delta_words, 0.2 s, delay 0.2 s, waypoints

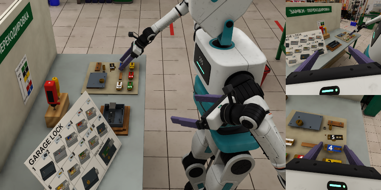R -130 1017 1700, -64 77 1, 2 -1 100, 91. L 155 724 903, -64 41 65, 67 -13 74, 128. Base. Camera 1043, 0 59 81, 100 0 0

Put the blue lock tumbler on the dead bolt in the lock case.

R left 1 up 1 close 24 L right 0 B500500500
